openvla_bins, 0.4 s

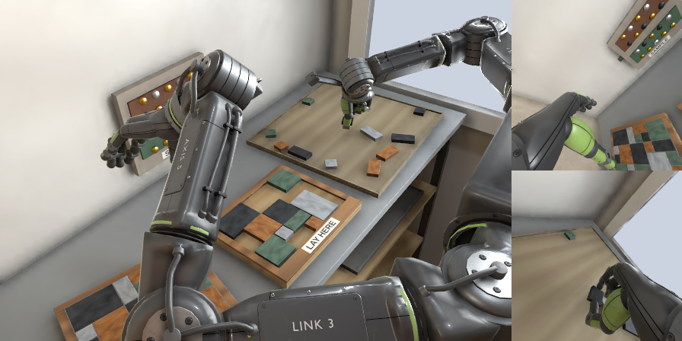R 248 -129 1181, 6 76 65, 28 -63 72, 13, tips 18 26 107, 17 66 108, 6 44 66, -9 40 59, -21 40 53. L -162 7 686, -24 84 48, 80 45 -40, 96, tips 15 12 123, 21 -106 124, 4 -106 125, -13 -107 122, -28 -104 102. Base. Camera 701, -5 -78 -63

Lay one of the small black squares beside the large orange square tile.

88 168 79 119 92 101 0 128 128 128 128 128 128 128 129 125 127 129 127 128 129 127 128 128 128 128 128 128 255 128 128 128 128 128 128 128 128 128 128 128 128 128 128 128 128 128 128
